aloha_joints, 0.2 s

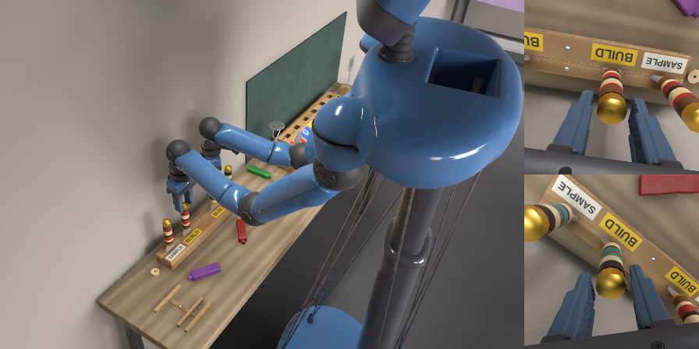R joints -12 26 83 0 -109 -26, 572 -110 180, 0 0 -100, -61 79 0, 38. L joints -18 33 71 0 -104 6, 602 47 181, 0 0 -100, 21 98 0, 39. Torso joints 782. Base. Camera -54 1046 1296, 27 -72 -64, -93 -38 3
[-0.314, 0.584, 1.230, -0.002, -1.814, 0.107, 0.41, -0.211, 0.447, 1.457, -0.001, -1.901, -0.450, 0.41, 0.782, 0.000, 0.000, 0.000]

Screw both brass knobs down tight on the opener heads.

[-0.314, 0.586, 1.231, -0.002, -1.816, 0.524, 0.00, -0.211, 0.447, 1.455, 0.000, -1.900, -0.863, 0.00, 0.782, 0.000, 0.000, 0.000]
